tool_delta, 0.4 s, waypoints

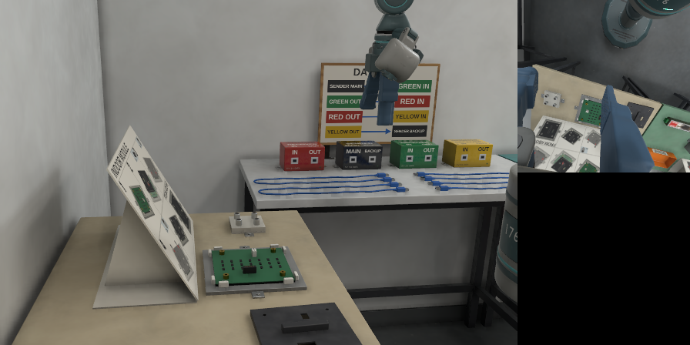R 268 179 1086, 0 100 0, 16 0 -99, 90. Base. Camera 498, 0 27 96, 100 -2 0

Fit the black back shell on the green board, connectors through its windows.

R503502499 B511494500
